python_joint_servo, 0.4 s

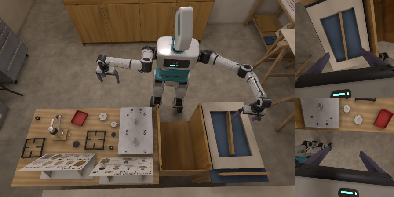R joints 121 -7 87 101 58 91 85, 306 -524 1123, 0 0 -100, 0 -100 0, 128. L joints 110 58 -98 56 94 -104 -3, 513 520 1077, 0 0 -100, -3 -100 0, 128. Torso joints 379. Base. Camera 1035 -123 2258, -47 -6 -88, -10 99 -2
right.servo_j([2.117, -0.121, 1.511, 1.756, 1.015, 1.587, 1.484])
right.gripper.move(0.128)
left.servo_j([1.920, 1.009, -1.703, 0.986, 1.637, -1.808, -0.056])
left.gripper.move(0.128)
torso.move(0.379)
base.move(0.000, 0.000, 0.000)

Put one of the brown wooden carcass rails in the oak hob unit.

left.servo_j([1.770, 1.069, -1.695, 1.085, 1.629, -1.660, -0.016])
left.gripper.move(0.088)
